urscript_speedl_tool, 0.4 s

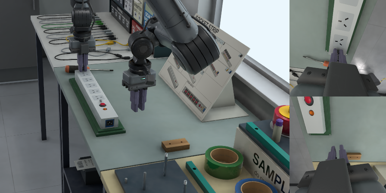R 12 679 1302, 0 100 0, 86 0 52, 14. L -210 719 1684, 1 100 0, -94 1 -33, 7. Base. Camera 786, 2 44 90, 100 -5 0

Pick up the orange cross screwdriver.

speedl(in_tool([0.000, 0.000, -0.002, 0.00, 0.00, 0.00]), a=5) # right
rq_move(217) # right
speedl(in_tool([0.000, 0.000, -0.002, 0.00, 0.00, 0.00]), a=5) # left
rq_move(200) # left
set_base([0.000, 0.000, 0.000])
